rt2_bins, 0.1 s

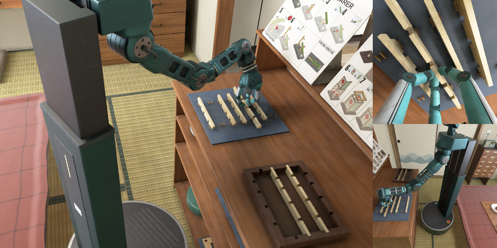R 609 -52 792, 0 0 -100, -9 100 0, 3, tips 0 -6 151, 14 8 153, -6 3 151. Base. Camera -449 -806 1724, 53 56 -64, 75 -66 4

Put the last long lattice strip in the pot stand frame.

0 128 128 131 128 128 128 214 128 128 128 128 128 128 128 128 128 128 128 128
